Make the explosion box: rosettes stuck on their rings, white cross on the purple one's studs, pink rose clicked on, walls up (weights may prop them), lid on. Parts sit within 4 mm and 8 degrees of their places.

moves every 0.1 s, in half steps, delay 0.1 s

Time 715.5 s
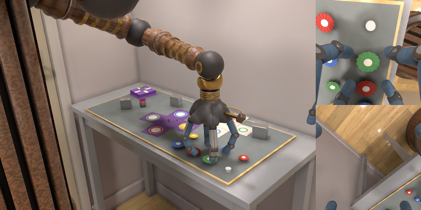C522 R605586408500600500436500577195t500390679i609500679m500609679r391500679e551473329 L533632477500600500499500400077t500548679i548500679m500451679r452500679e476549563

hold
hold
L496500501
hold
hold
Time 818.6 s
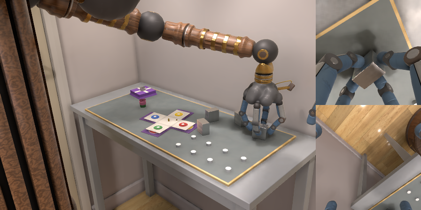C522 R605586408499600500436500577195t500390679i609500679m500609679r391500679e551473329 L584634513500600500583500445046t500533679i522500680m500467680r477500680e488542551

Li460500471m500545472r539500472
Lt500469483i460501471r539501472
Lt500469482i460501470m501546470r539501471
Li459501469m501547469r540501470
Lt500468481
L498494502t500467480i457501467m501549467r542500468
L492478501500494500500
L484464502500486500500
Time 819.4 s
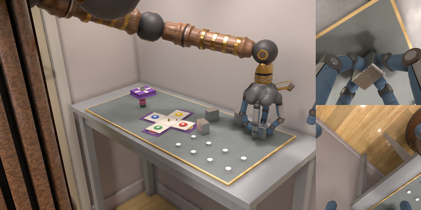C522 R605586408499600500436500577195t500390679i609500679m500609679r391500679e551473329 L584634513500600500583500445043t500530679i521500679m500468679r478499678e488542551

L469468504500470500500
L453482506500454500500
L445492505498446500500e466530530
L445496507498444502500
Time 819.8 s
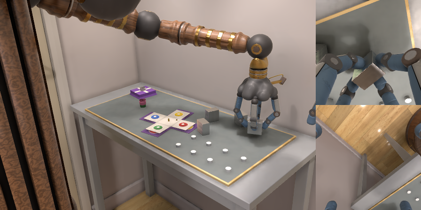C522 R605586408499600500436500577195t500390679i609500679m500609679r391500679e551473329 L578629514500600500594500465043t500530679i521500679m500468679r478499678e484542558

L445498507500444502500
L447498505500446502500
L449502505500448502500
L455508504500454502500
